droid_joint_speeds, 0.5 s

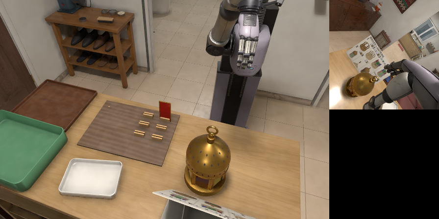R joints 154 -6 1 31 2 -86 6, 545 -84 488, 0 0 -100, 100 0 0, 81, tips 13 -10 103, 18 89 104, 3 90 105, -11 90 102. Torso joints 713. Base. Camera 1198 -192 893, -69 -15 -71, -19 98 -3

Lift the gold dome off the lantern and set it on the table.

[0.00, 0.00, 0.00, 0.00, 0.00, 0.00, 0.00, 0.00, 0.000, 0.000, 0.000, 0.000, 0.000, 0.000, 0.000, 0.000, 0.000, 0.000, 0.000, 0.000, 0.000, 0.063, 0.066, 0.089]
